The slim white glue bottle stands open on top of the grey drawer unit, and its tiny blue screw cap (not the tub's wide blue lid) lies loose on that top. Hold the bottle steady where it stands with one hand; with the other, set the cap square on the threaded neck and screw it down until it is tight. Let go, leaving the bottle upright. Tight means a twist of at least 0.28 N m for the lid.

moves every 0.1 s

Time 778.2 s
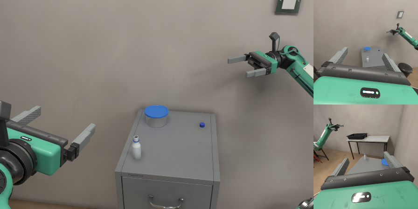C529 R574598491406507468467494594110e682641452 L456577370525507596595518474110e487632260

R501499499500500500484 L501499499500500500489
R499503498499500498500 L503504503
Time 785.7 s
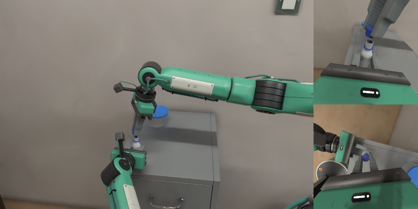C529 R483644452476597493471500596020e588601442 L484661458522526594597500477029e504659319

R502501499
R502500500
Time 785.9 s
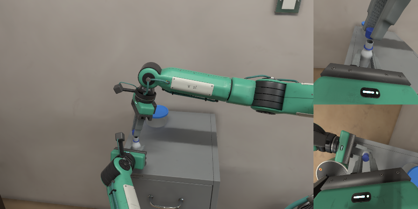C529 R483644452476597493471500596020e588601442 L484661458522526594597500477029e504659319

hold
R501499500
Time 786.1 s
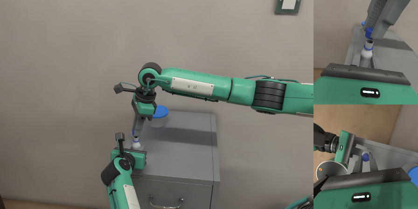C529 R483644452476597493472500596020e588601442 L484661458522526594597500477029e504659319

hold
hold
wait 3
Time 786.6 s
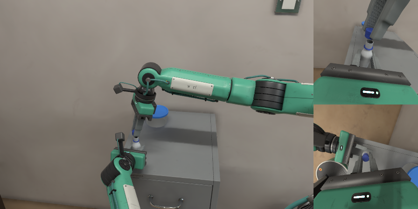C529 R483644452476597493472500596020e588601441 L484661458522526594597500477029e504659319

R503499500
hold
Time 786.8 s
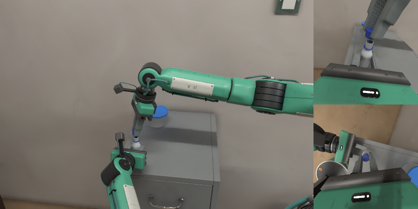C529 R483644452476597493472500596020e588601442 L484661458522526594597500477029e504659319

hold
hold
R502501499
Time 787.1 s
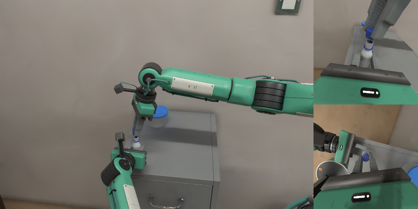C529 R483644452476597493472500596020e588602442 L484661458522526594597500477029e504659319

R502504499
R502506499
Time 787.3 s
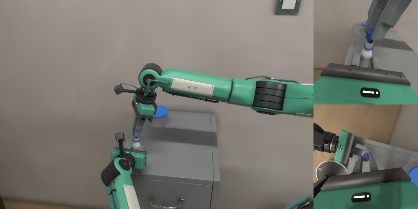C529 R483645452476597493472500596020e589602442 L484661458522526594597500477029e504659319

R502505499
R502505499
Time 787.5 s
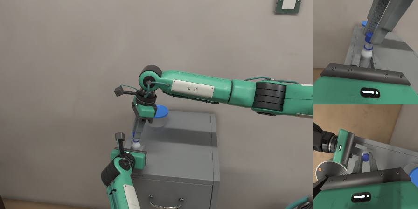C529 R483647452476597493472500596020e589603442 L484661458522526594597500477029e504659319

R502505500
R502505500
